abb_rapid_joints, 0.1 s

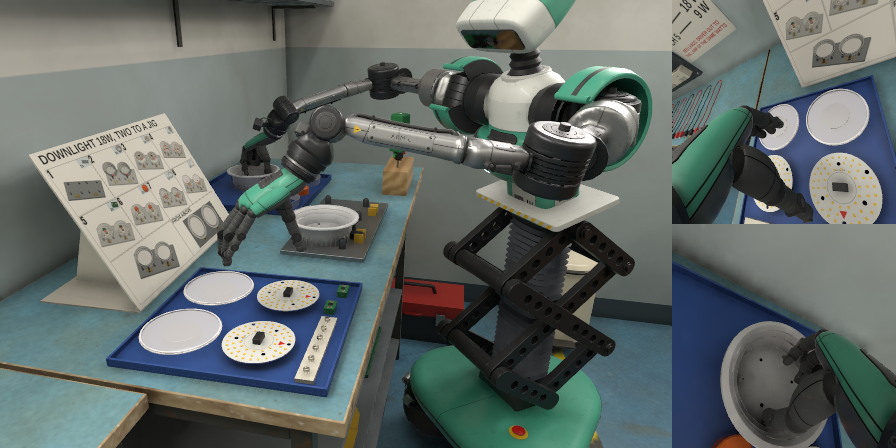R joints 121 78 -119 90 -124 66 -103, 562 -543 823, 1 -1 -100, 59 -81 1, 41, tips 15 8 125, 15 85 125, 6 44 74, -10 40 66, -21 39 59. L joints 98 33 -76 67 65 -66 28, 727 173 900, -1 0 -100, -99 13 1, 96, tips 15 12 123, 21 -106 124, 4 -106 125, -13 -107 122, -28 -104 102. Torso joints 159. Base. Camera 906 897 1229, -36 -86 -36, -92 38 0
T_ROB_R: MoveAbsJ [121.5,77.5,-118.9,90.4,-123.6,65.9,-102.7], vmax, fine, tool0;
T_ROB_R: g_MoveTo 41.0;
T_ROB_R: Set_thumb [14.9,8.3,124.5];
T_ROB_R: Set_index [15.1,85.2,125.2];
T_ROB_R: Set_middle [6.3,43.5,74.3];
T_ROB_R: Set_ring [-9.8,40.0,65.8];
T_ROB_R: Set_little [-21.4,39.2,59.4];
T_ROB_L: MoveAbsJ [98.4,32.7,-75.8,66.9,65.2,-65.6,27.7], vmax, fine, tool0;
T_ROB_L: g_MoveTo 96.0;
T_ROB_L: Set_thumb [15.0,12.0,123.1];
T_ROB_L: Set_index [21.1,-105.7,124.2];
T_ROB_L: Set_middle [4.0,-106.2,125.3];
T_ROB_L: Set_ring [-12.5,-106.9,121.5];
T_ROB_L: Set_little [-28.1,-104.4,102.2];
Set_torso [159.3];
Set_base [0.0,0.0,0.0];

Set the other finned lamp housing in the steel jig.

T_ROB_R: MoveAbsJ [121.5,75.1,-119.9,88.6,-123.4,68.9,-96.8], vmax, fine, tool0;
T_ROB_R: g_MoveTo 40.6;
T_ROB_R: Set_thumb [14.8,8.8,124.4];
T_ROB_R: Set_index [14.8,84.7,125.0];
T_ROB_R: Set_middle [6.3,43.5,74.2];
T_ROB_R: Set_ring [-9.8,40.0,66.0];
T_ROB_R: Set_little [-21.0,39.3,59.3];
T_ROB_L: MoveAbsJ [98.5,32.7,-75.8,66.9,65.2,-65.6,27.7], vmax, fine, tool0;
Set_base [0.1,-0.2,0.0];
